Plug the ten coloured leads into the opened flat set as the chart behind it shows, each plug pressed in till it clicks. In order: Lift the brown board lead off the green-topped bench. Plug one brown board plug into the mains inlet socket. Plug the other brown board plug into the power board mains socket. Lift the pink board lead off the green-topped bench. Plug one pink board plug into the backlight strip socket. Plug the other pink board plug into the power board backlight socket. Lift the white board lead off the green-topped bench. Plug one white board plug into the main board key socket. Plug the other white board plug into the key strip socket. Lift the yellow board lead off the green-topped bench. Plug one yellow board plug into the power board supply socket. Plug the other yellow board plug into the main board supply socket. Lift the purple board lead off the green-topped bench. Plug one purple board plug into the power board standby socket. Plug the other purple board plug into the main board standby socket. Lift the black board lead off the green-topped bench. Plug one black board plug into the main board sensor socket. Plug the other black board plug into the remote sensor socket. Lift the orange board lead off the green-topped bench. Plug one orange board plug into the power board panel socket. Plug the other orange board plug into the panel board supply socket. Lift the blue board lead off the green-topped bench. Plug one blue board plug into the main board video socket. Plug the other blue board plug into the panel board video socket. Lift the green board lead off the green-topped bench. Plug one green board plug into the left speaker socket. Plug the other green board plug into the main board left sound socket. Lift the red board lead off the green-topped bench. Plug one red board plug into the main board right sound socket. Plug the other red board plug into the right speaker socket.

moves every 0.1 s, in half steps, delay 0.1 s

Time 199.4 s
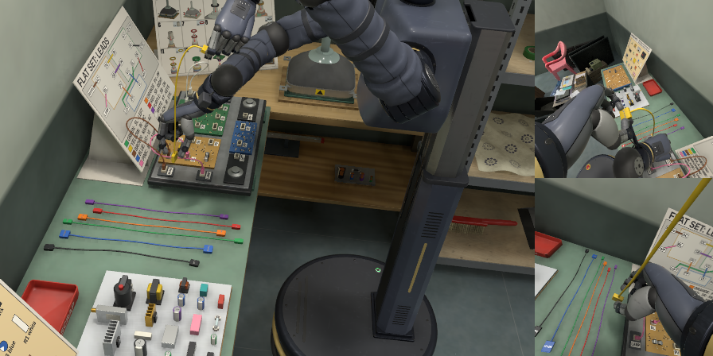C541 R457735546490595470403498525013t515527624i516566625m507544574r490540566l479539559e516701629 L478664542458591504510500600008t518468606i517435607m506455562r490458556l478458551e523599493

L500500500
hold
hold
hold
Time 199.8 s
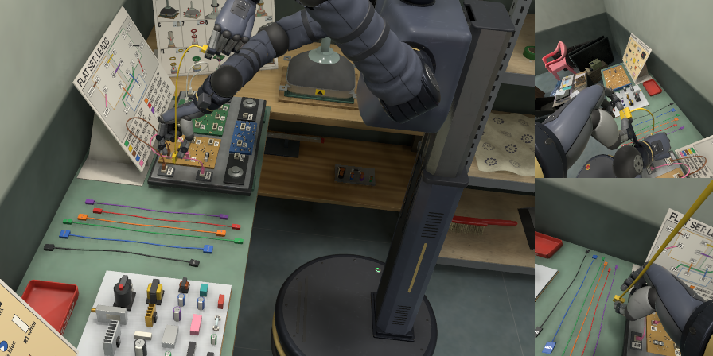C541 R457735546490595470403498525013t515527624i516566625m507544574r490540566l479539559e516701629 L478664542458590504510500600008t518468606i517435607m506455562r490458556l478458551e523599493

hold
hold
R507498499499500501500t500505500i500495500
R511498498497498503500
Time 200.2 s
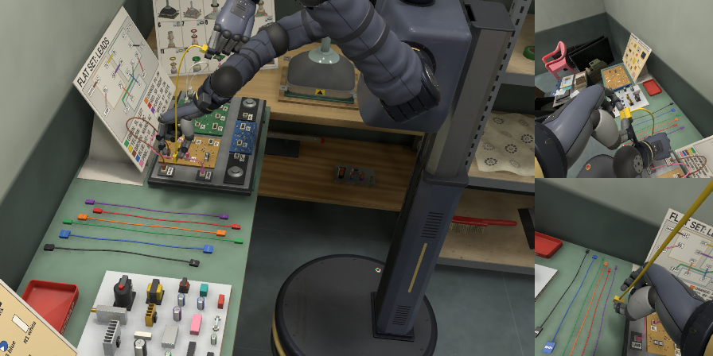C541 R457735546490595470403498525012t515528624i516565626m507544574r490540566l479539559e516702629 L478664542458591504510500600008t518468606i517435607m506455562r490458556l478458551e523599493

R510500499i500495500
Rt500504500i501495500
Rt500504500i501495500
Rt500504500i501494500
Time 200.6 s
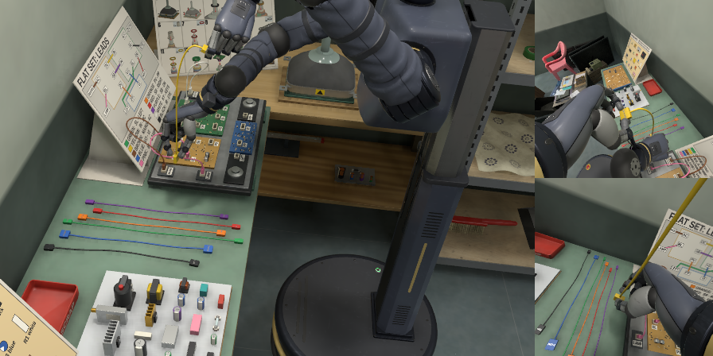C541 R459735546489594469403497524002t515534624i516558626m507544574r490540566l479539559e517702630 L478664542458591504510500600008t518468606i517435607m506455562r490458556l478458551e523599493

Rt499504500i500495500
Rt499504500i500494500
Rt500503499i500496498
Rt501507497i501492496m500500498r500500498l500500498
